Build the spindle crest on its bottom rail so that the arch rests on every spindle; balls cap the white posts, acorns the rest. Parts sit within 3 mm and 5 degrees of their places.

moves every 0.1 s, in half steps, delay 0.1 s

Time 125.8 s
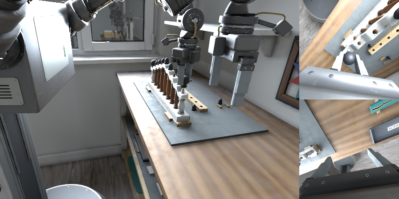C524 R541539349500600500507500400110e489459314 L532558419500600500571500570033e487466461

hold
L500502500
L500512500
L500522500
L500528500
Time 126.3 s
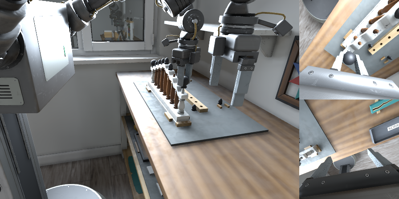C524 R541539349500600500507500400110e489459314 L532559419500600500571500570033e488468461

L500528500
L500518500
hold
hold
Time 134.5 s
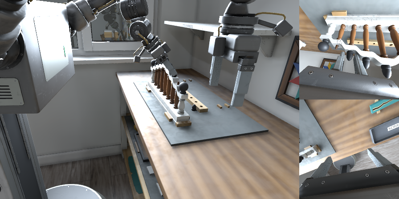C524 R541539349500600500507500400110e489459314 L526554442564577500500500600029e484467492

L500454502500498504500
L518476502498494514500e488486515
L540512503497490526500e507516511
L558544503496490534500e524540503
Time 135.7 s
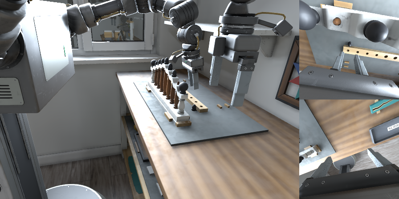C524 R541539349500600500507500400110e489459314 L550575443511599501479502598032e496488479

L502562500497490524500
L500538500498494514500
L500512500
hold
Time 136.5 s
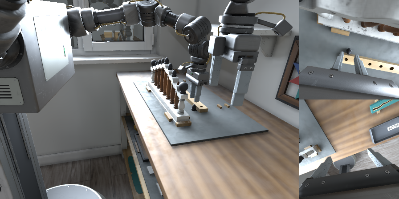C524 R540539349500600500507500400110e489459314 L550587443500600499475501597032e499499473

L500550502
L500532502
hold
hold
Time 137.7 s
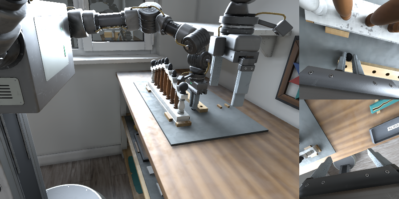C524 R541539349500600500507500400110e489459314 L550590443500600500474501597019e499499473

L485432488500470502500
L484440486500464502500
L484442484500462500500e490456497
L480442481500460500500e487446494
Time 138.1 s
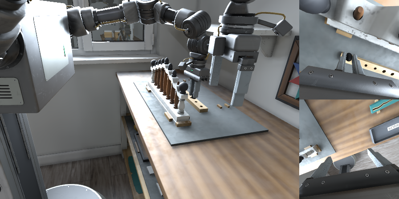C524 R541539349500600500507500400110e489459314 L548576441500600499455501589019e497490474

L478442481500460500500e487448490
L478442481500460500500e487454492
L480446481500462502500e485456490
L480450483500462502500e485460492
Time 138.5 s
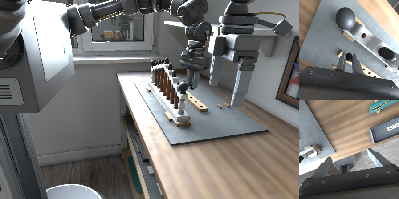C524 R541539349500600500507500400110e489459314 L543563436500600500429500571019e494480472

L480454483500460500500e483458494
L474458483500460500500e482460498
L468460484500462500500e482460500
L459472485500462500500e483466510
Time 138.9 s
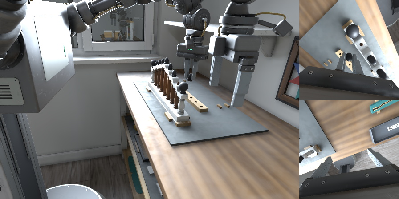C524 R541539349500600500507500400110e489459314 L538554433501600500412500548019e490472472

L452486484500462502500e488480519
L455508487500470502500
L467522492500480500500
L480522496500488500500
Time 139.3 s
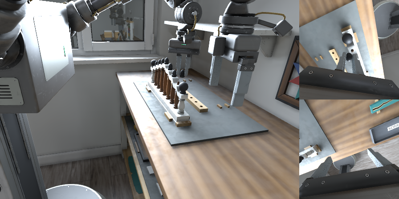C524 R540539349500600500507500400110e489459314 L529554430501600500404500528019e489470475

hold
hold
hold
L500508500
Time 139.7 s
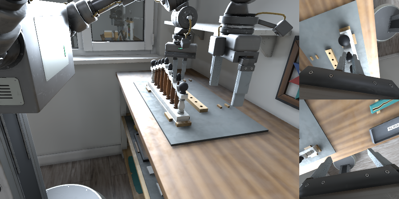C524 R541539349500600500507500400110e489459314 L528556430500600500403500526019e489471476

L500518500
L500524500
L500522500
L500514500
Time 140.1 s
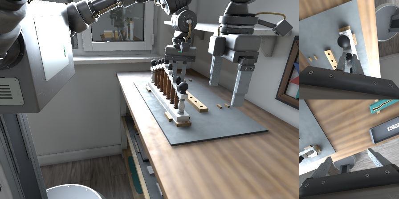C524 R541539349500600500507500400110e489459314 L528560430500600500403500526019e491474476

hold
hold
hold
L500502500500500502510
hold
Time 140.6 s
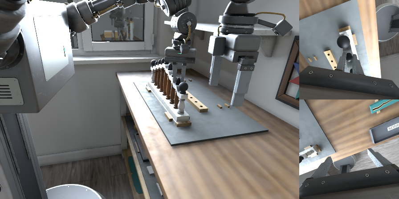C524 R541539349500600500507500400110e489459314 L528560430500600500403500526019e491474476

hold
hold
L500494500
L498470500
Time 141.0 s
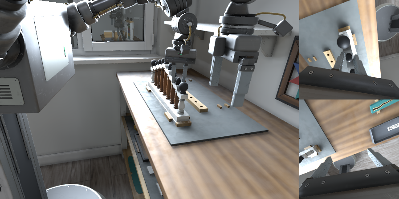C524 R541539349500600500507500400110e489459314 L528560430500600500403500526029e491474476

L492442499498500500500e480460502
L471430492492500501500e468442516
L447430486488500503500e465446536
L427442487483500506500e469464559
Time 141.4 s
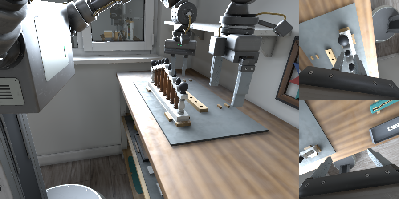C524 R541539349500600500507500400110e489459314 L523547428499600495403500526029e485464479

L416456496481500506540
L410472509479500508540
L407482519477500507536
L408492527477502507500
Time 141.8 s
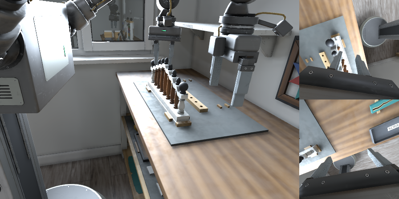C524 R541539349500600500507500400110e489459314 L505540428496598481403501526063e479463498

L410498531479502508500e466526603
L422500529481500508500e465524588
L439498523485500506500
L464500514
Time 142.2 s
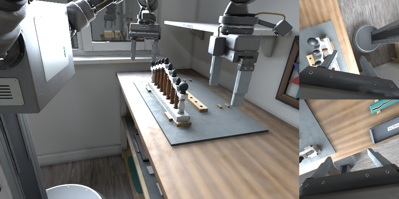C524 R541539349500600500507500400110e489459314 L489540434492594468403501526070e472468515

L485502504
L498500498500500502500
L500500498
hold
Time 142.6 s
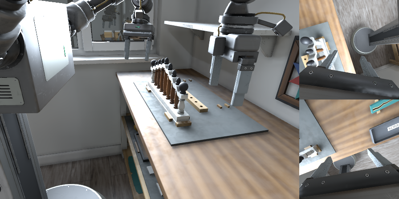C524 R541539349500600500507500400110e489459314 L487540434491594467403500526070e471469517

hold
hold
hold
hold
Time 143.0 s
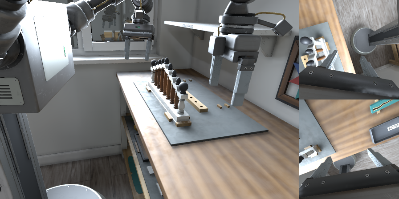C524 R541539349500600500507500400110e489459314 L487540435491594467403500526070e471469517

hold
hold
hold
hold
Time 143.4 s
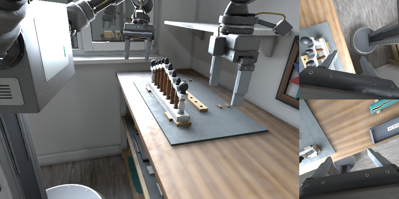C524 R541539349500600500507500400110e489459314 L487540435491594467403500526070e471469517

hold
hold
hold
hold
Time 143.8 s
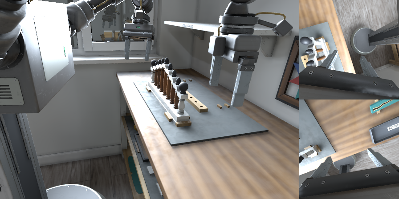C524 R541539349500600500507500400110e489459314 L487540434491594467403500526070e471469517

done
